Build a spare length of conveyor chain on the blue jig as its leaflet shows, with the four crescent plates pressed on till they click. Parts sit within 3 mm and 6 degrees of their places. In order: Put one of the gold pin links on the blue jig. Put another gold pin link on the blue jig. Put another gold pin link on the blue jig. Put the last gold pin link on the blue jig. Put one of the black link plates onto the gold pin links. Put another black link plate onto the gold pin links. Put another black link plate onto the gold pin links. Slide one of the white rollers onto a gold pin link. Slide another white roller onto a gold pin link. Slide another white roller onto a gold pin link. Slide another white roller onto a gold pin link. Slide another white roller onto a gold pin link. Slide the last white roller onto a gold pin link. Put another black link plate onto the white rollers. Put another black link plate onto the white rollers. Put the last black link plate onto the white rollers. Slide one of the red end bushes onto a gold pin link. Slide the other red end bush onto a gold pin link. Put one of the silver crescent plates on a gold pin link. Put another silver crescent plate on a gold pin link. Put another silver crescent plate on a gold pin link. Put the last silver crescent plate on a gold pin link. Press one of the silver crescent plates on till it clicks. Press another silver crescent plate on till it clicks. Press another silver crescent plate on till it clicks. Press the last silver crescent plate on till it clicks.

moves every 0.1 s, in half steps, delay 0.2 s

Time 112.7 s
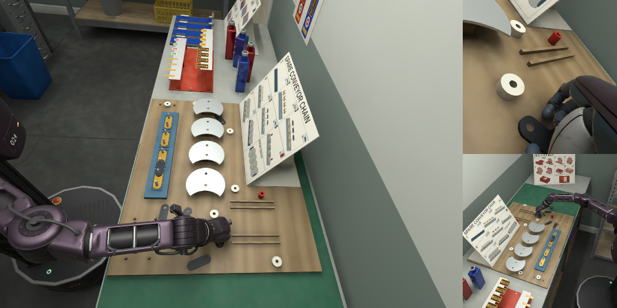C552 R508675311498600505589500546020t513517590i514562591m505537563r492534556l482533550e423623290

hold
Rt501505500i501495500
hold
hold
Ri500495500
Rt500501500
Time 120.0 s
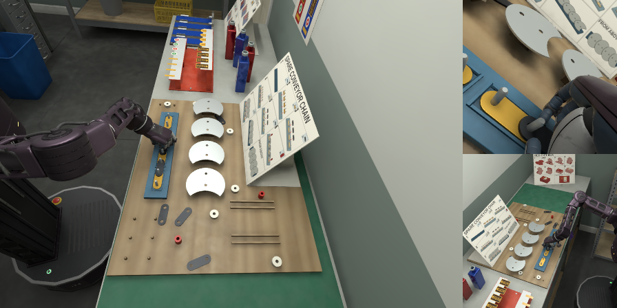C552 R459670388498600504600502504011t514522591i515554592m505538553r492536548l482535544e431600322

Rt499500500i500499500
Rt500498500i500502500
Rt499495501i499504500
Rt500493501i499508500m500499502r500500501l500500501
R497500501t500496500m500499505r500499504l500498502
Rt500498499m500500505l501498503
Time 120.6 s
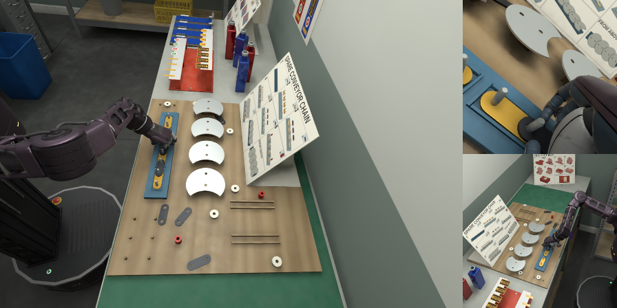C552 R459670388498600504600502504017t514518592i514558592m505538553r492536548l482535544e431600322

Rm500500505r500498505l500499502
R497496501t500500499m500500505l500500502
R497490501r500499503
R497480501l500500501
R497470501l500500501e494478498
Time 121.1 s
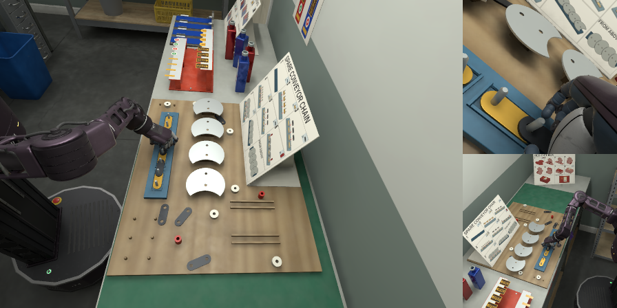C552 R459669388498600504600502504021t514516591i514562592m505537562r492534554l482533547e430600322

R498462499r500500501l500500501e493474497
R497458501l501500501e492474494
R497458501l501500501
R499462502l500500501
R499474502l500500501
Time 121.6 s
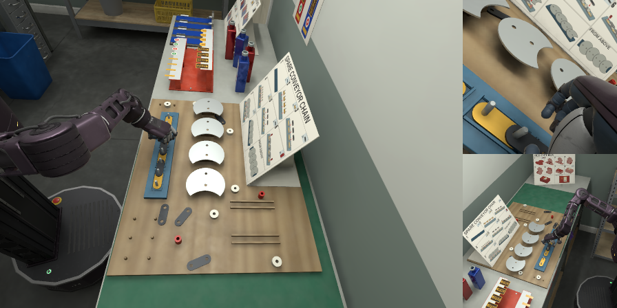C552 R459660388498600504600502504021t514516591i514562592m505537562r492534555l482533549e429594320

R497488501l500500501
hold
hold
hold
R507494499496492498500t499491503i499511504
R516490494493484497500t499487509i499518512
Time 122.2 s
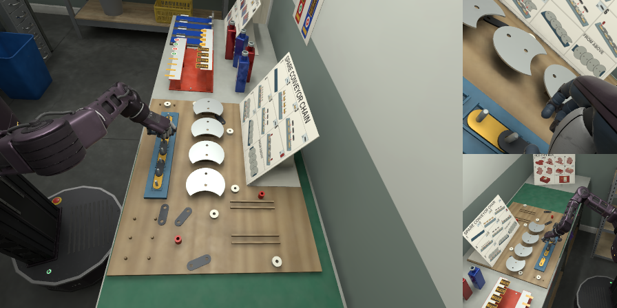C552 R459657388498600504600502505021t514516591i514562592m505537562r492534556l482533550e428592320

R524486489489478495500t499481513i499522512
R528484486485472494500t502480509
R530484485483468495500t501486504i501508501
R532488485483468495500t500493500i501503499
R532492485485468494500e497496488
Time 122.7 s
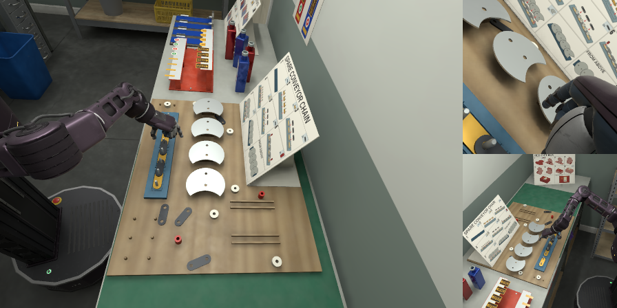C552 R465654384502600493597500525057t514492604i512587604m505537562r492534556l482533550e427592317

R530494485485466494500t499499500
R530494485483466493500
R530494485483466493500
R530496486483466493500
R528498486483468495500
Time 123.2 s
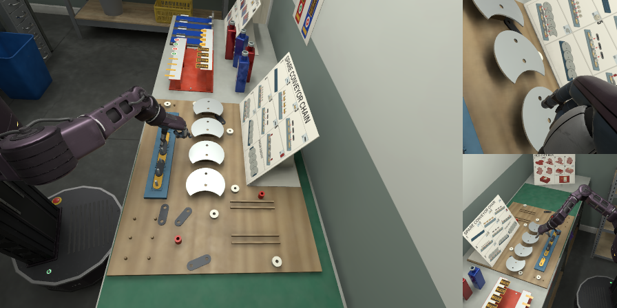C552 R474652380511598481585501553059t513489603i513585605m505537562r492534556l482533550e427592314

R529498484483468495500
R529498484485468494500
R530498485485468494500
R530500485483466493500
R531504483483466493500e503506499
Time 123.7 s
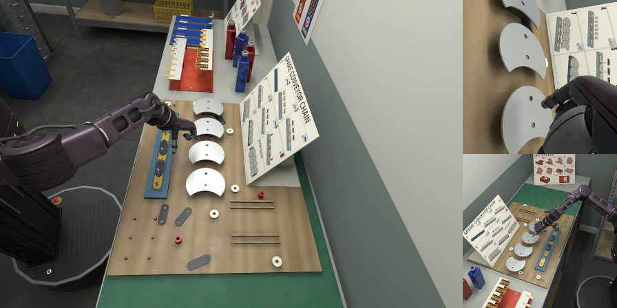C552 R484652374523593471564508576059t513489603i513585605m505537562r492534556l482533550e427594312

R534508482485470494500
R531510483487474495500
R526512485489480495500
R515508491
R503500497498496499500
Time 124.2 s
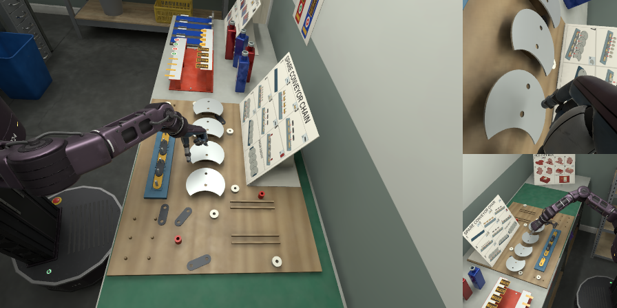C552 R492654370535588467545515588059t513489603i513585605m505537562r492534556l482533550e428597312

hold
hold
B501500500
B508502499
B521505499
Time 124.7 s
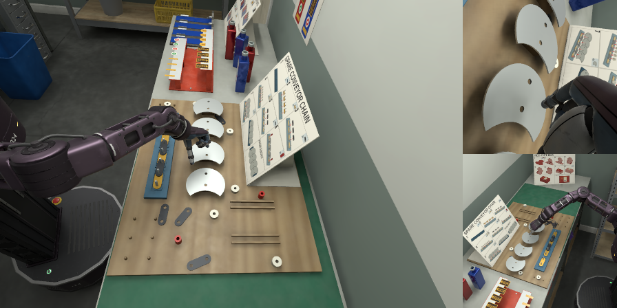C552 R492654370535588467545515588059t513489603i513585605m505537562r492534556l482533550e428597312

R502502505 B536508498
B547510498
B554511498
B556512498
B553512498
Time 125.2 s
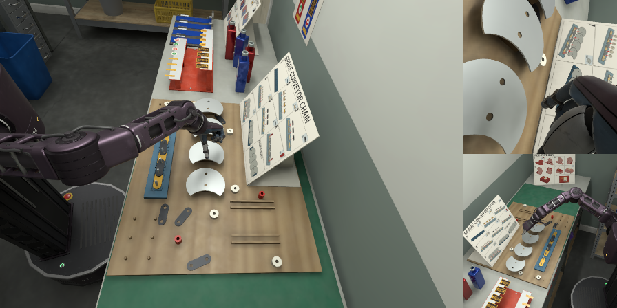C552 R512654380535588467545515588059t513489603i513585605m505537562r492534556l482533550e445597321

B546510498
B535507498
B521504499
hold
hold
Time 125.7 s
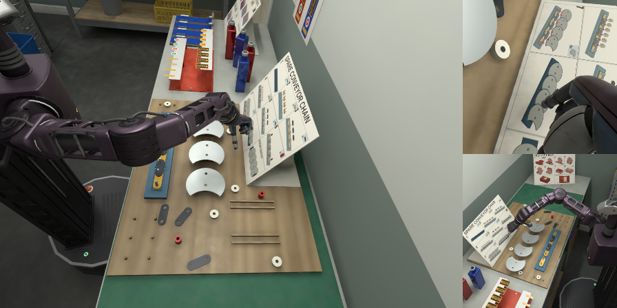C552 R529655389534588467546516588059t513489603i513585605m505537562r492534556l482533550e463597331

hold
hold
hold
hold
hold
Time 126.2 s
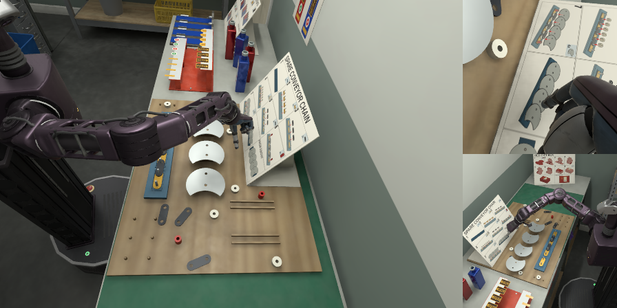C552 R528654388534588467546515588059t513489603i513585605m505537562r492534556l482533550e463597331

R491492511496492498500
R484486523493484497500
R477480534487476495500
R474478541484470496500
R472482545483466495500
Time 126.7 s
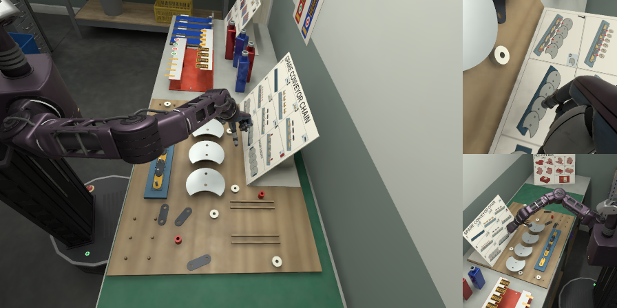C552 R525651393541585466535520592059t513489603i513585605m505537562r492534556l482533550e463596333

R473490543483466495500
R471494542483466493500
R471494544483466495500
R471496542483466495500e499490528
R472498540483466495500e499490528
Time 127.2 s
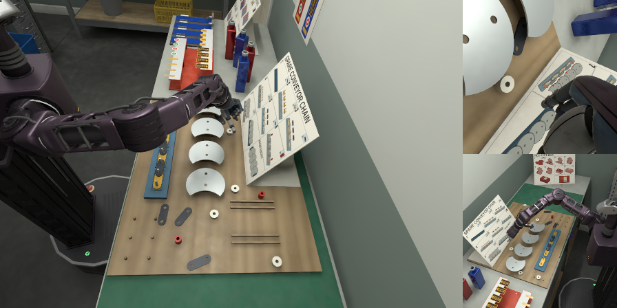C552 R520649403554578468510532594059t513489603i513585605m505537562r492534556l482533550e464594339

R471502542484466496500e501494529
R473506543484470496500
R476512537489476495500
R480512531491482496500
R488508519496490498500
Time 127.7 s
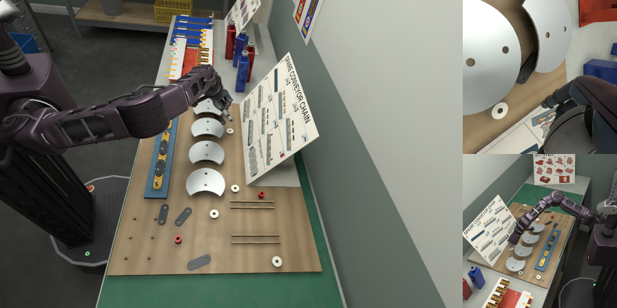C552 R514651415566571474485546588059t513489603i513585605m505537562r492534556l482533550e464593347

R494502508498496499500
hold
hold
R497508501
R497522503
R497534503
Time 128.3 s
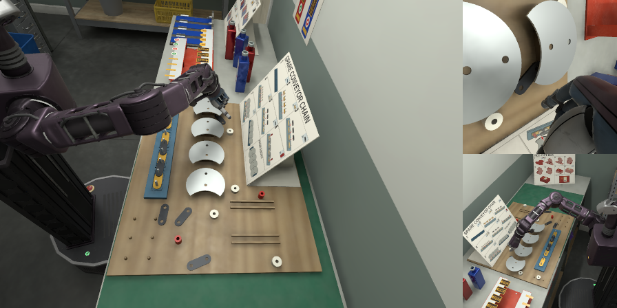C552 R513652416567570475482547586059t513489603i513585605m505537562r492534556l482533550e465594349

R495540502
R497540503
R497536503
R497528503e502510505
R495524502e500506504
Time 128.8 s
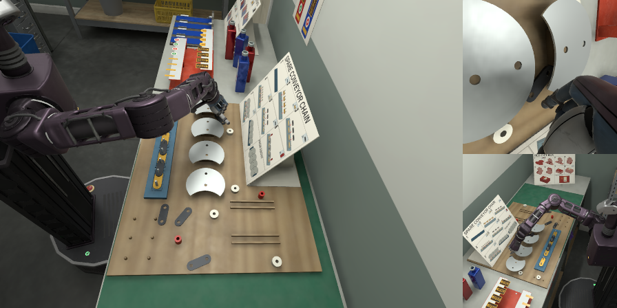C552 R513662417567570475482547586059t513489603i513585605m505537562r492534556l482533550e466599350

R497518501
R497514501
hold
R497502501
R497500501500500500500i500505498
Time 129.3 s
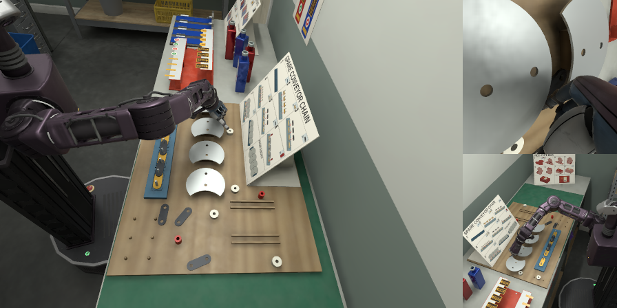C552 R512666417567570475482547586059t513489603i513585605m505537562r492534556l482533550e466600351

hold
Ri501506498
R499498502i501507498
hold
R501500503i501506498
R504500502
R508500501i501503499
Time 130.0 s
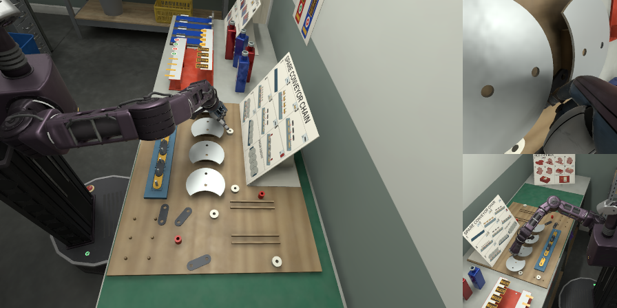C552 R513666417567570476482547587062t513489603i512590603m505537562r492534556l482533550e466600351

R513500501i501501500
R518502503
R521502502i501499501
R525502502i501498501
R528500501
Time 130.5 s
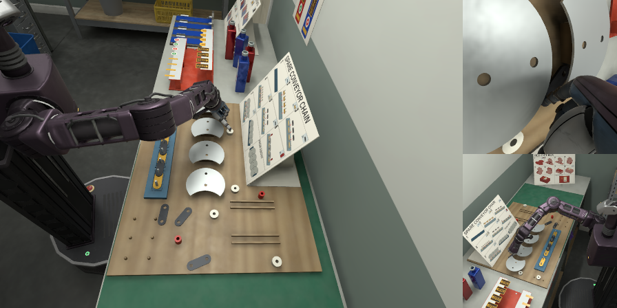C552 R516666417566571476482547587063t513489603i512592602m505537562r492534556l482533550e467602352

R530500502i502498501
R529500499
R527500498i501498501
R524502495
R517500496
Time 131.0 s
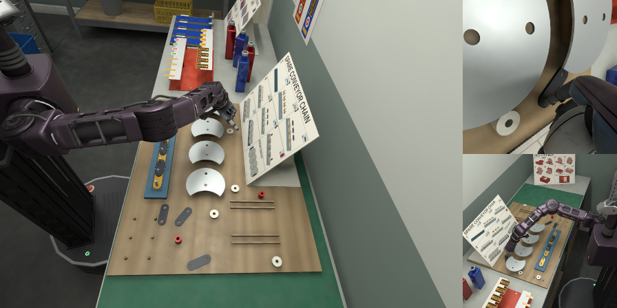C552 R523666417566571476482547587061t513489603i513590604m505537562r492534556l482533550e467606354

R512498497
R507492499
R503486499
R498474499
R497462501i499500500e496476500
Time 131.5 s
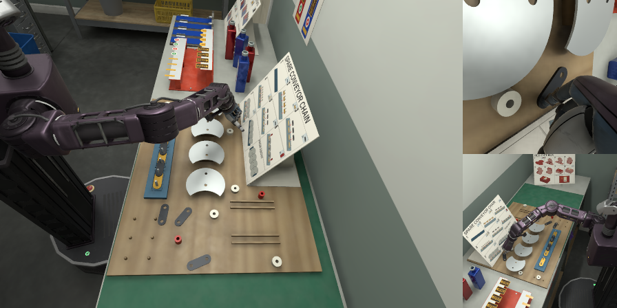C552 R527666416566571476482547586061t513489603i514589604m505537562r492534556l482533550e468607354

R497452503
R497448503
R497454501
R500460500
R499478502
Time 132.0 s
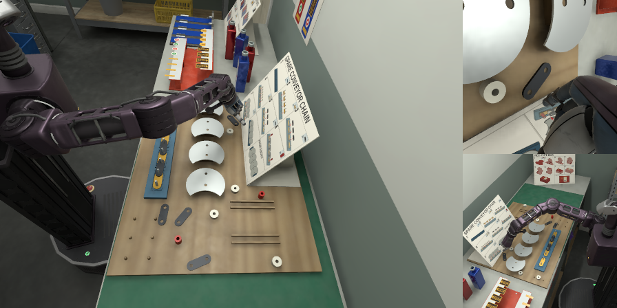C552 R527655416567570475482547586061t513489603i513588604m505537562r492534556l482533550e466601354

R497492501
hold
hold
R498496506504508502500t500505501i500495501
R496494509508516506500t500510499i500489497
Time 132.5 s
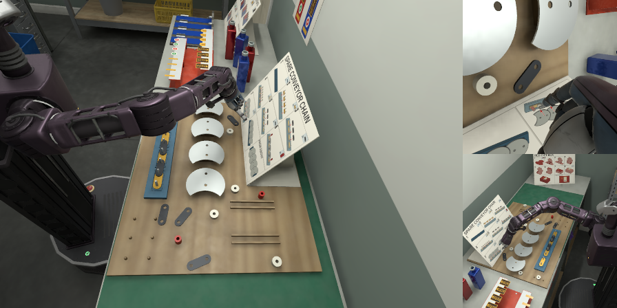C552 R527651416567570475482547586061t513489603i513588604m505537562r492534556l482533550e466600354

R495494513513522510500t500511496i500488494
R494494515517526511500t500513489i500487486
R493494517519530512500t500512488i500490489
R493496517519532512500t500512490i501490493e498494514
R495500517519532512500t500506497i500501500
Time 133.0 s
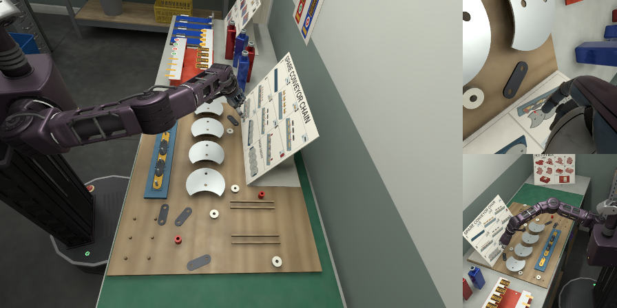C552 R526650419553580472499534594032t513508594i513568592m505537562r492534556l482533550e466600356

R495502517519532512500t499502499i500497499m500500499r500500499
R494504515517530511500t500504499i500496499m500500501r499500500
R494502515519532512500t500502499i500496499m500499500r500500499
R494502515519532512500t501505498i501496499m500500499r500500499l500500499
R494504515519530512500t501502500i500499501m499500500r501500500l500500501
